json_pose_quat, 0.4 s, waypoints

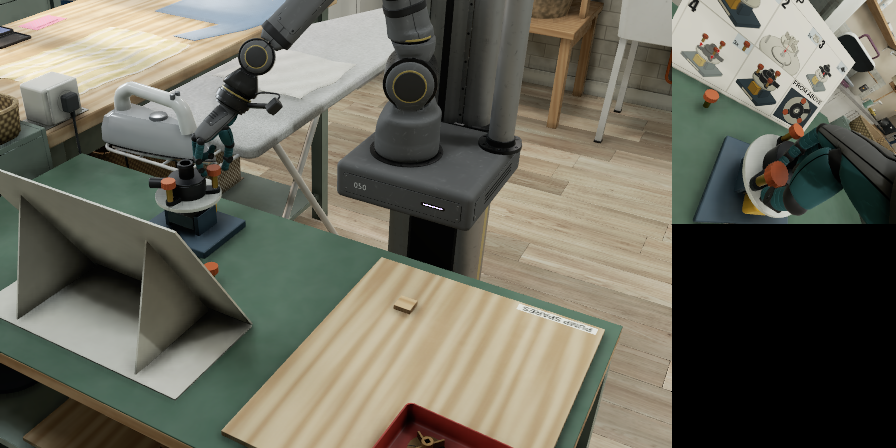R 385 -238 134, -1 0 -100, 88 -47 -1, 17, tips 13 19 104, 13 60 106, 5 36 62. Base. Camera 1377 570 811, -74 -41 -53, -49 87 1
{"arm": {"position": [0.385, -0.238, 0.134], "rotation": [0.002, -0.858, -0.513, 0.005], "gripper": 0.017, "thumb": [0.013, 0.019, 0.104], "index": [0.013, 0.060, 0.106], "middle": [0.005, 0.036, 0.062]}, "base": [0.000, 0.000, 0.000]}

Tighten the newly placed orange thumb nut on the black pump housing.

{"arm": {"position": [0.387, -0.237, 0.135], "rotation": [0.001, -0.642, -0.767, 0.000], "thumb": [0.012, 0.018, 0.104]}}
